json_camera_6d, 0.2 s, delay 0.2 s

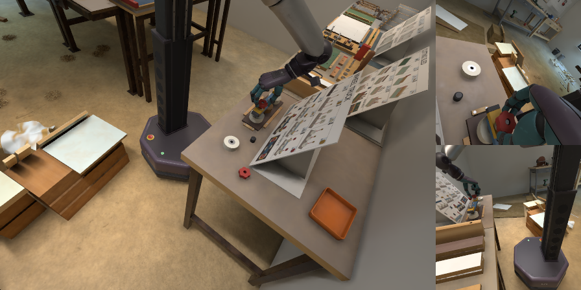R 168 -157 787, -17 60 78, -98 -4 -18, 30, tips 14 24 124, 24 68 125, 6 70 125, -10 42 56, -22 42 51. Base. Camera 1412, 17 -60 -78
{"arm": {"position": [0.168, -0.157, 0.787], "rotation": [0.074, 0.798, -0.598, -0.983, -0.043, -0.180], "gripper": 0.030, "thumb": [0.014, 0.024, 0.124], "index": [0.024, 0.068, 0.125], "middle": [0.006, 0.070, 0.125], "ring": [-0.010, 0.042, 0.056], "little": [-0.022, 0.042, 0.051]}, "base": [0.000, 0.000, 0.000]}

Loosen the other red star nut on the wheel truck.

{"arm": {"position": [0.168, -0.159, 0.788], "rotation": [0.893, 0.429, -0.135, -0.416, 0.673, -0.611], "gripper": 0.015, "thumb": [0.015, 0.052, 0.115], "index": [0.022, 0.055, 0.121], "middle": [0.006, 0.056, 0.120], "ring": [-0.011, 0.043, 0.056], "little": [-0.022, 0.042, 0.051]}, "base": [0.000, 0.000, 0.000]}
